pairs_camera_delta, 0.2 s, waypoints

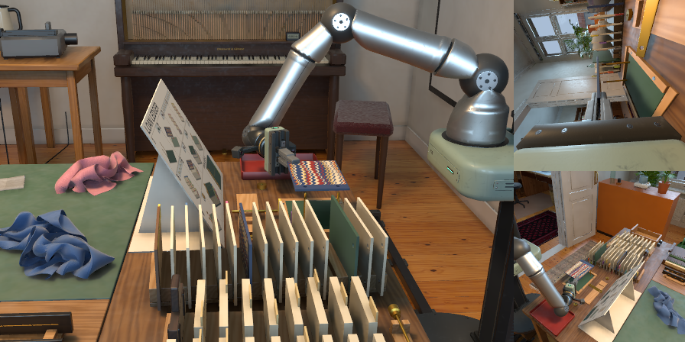R 86 -18 1380, 39 33 -86, 0 93 36, 4. Base. Camera 575, 1 -94 -35

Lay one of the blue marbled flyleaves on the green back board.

position x=+1 y=+1 z=+0 rotation rx=-0.5 ry=+0.0 rz=+0.1 grip=-4 | base forward=+0 left=+0 turn_left=+0.0
